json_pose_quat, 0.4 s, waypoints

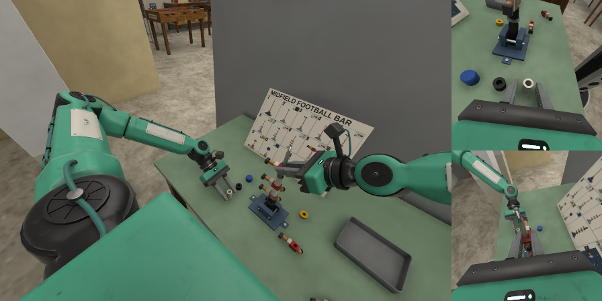R 452 144 245, 7 81 -59, 100 -8 1, 18. L 402 295 20, -4 -81 -59, -100 4 0, 38. Base. Camera 116 57 607, 54 48 -69, 66 -75 0
{"right": {"position": [0.452, 0.144, 0.245], "rotation": [0.307, -0.653, -0.606, -0.336], "gripper": 0.018}, "left": {"position": [0.402, 0.295, 0.020], "rotation": [0.329, 0.617, -0.643, 0.313], "gripper": 0.038}, "base": [0.000, 0.000, 0.000]}

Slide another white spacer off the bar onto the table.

{"right": {"position": [0.452, 0.143, 0.325], "rotation": [0.306, -0.654, -0.604, -0.337], "gripper": 0.014}, "left": {"position": [0.402, 0.293, 0.048]}}
